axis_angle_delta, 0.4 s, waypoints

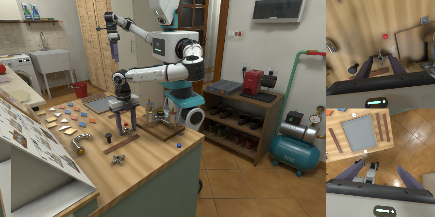R 384 -216 260, 0 0 -100, 0 -100 0, 128. L 455 355 16, 0 0 -100, -97 -24 0, 59. Base. Camera 584 1122 481, -35 -84 -42, -92 39 -2

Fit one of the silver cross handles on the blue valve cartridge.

left position: -0.2 -0.1 2.7; gripper: 4.9
base: 0.0 0.0 0.0
